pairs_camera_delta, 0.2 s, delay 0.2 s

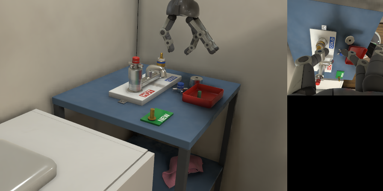R 129 -174 1032, -4 92 38, 89 20 -40, 39, tips 0 -32 175, 30 122 159, 0 30 178, -30 125 157. Base. Camera 369, 4 -92 -38

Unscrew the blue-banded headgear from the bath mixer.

position x=-55 y=-12 z=+16 rotation rx=-0.7 ry=+11.8 rz=+5.2 grip=+1 thumb thumb_x=+0 thumb_y=-1 thumb_z=+0 index index_x=+0 index_y=+3 index_z=-3 middle middle_x=+0 middle_y=+0 middle_z=+0 ring ring_x=+0 ring_y=+0 ring_z=+0 | base forward=+0 left=+0 turn_left=+0.0
